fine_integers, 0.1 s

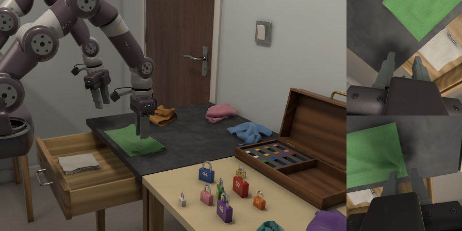R 479 -151 898, 1 0 -100, -3 -100 0, 27. L 440 142 927, 18 1 -98, -83 -54 -16, 35. Base. Camera -10 -1277 1363, 45 84 -31, 88 -47 2
47913,-15090,89766,31402,-501,110,2656,44022,14175,92663,-26602,14616,-2289,3492,0,0,0

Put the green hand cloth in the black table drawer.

47857,-14253,89675,31475,-778,150,2356,44876,13603,92180,-27733,12780,-2066,3491,25,0,0
